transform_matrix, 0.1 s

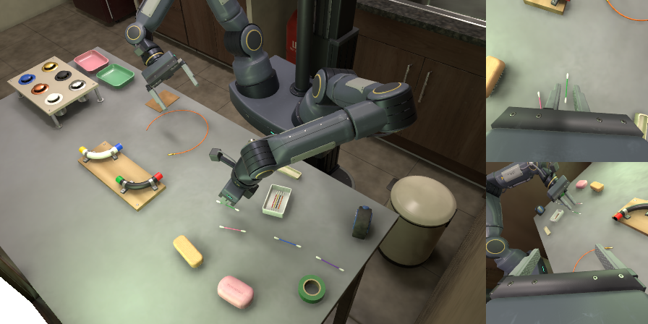R 413 -106 165, 7 86 -50, 85 -31 -43, 110. L 514 213 53, 14 -44 -89, -95 -30 0, 24. Camera 874 746 901, -41 -52 -75, -73 68 -7
right matrix: 0.524 0.849 0.072 0.413 0.391 -0.315 0.865 -0.106 0.757 -0.425 -0.497 0.165; gripper: 0.110
left matrix: 0.268 -0.953 0.139 0.514 -0.844 -0.302 -0.442 0.213 0.463 0.002 -0.886 0.053; gripper: 0.024

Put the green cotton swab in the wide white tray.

right matrix: 0.523 0.849 0.072 0.413 0.391 -0.314 0.865 -0.106 0.757 -0.424 -0.497 0.165
left matrix: 0.271 -0.952 0.140 0.514 -0.844 -0.305 -0.442 0.212 0.463 0.002 -0.886 0.052
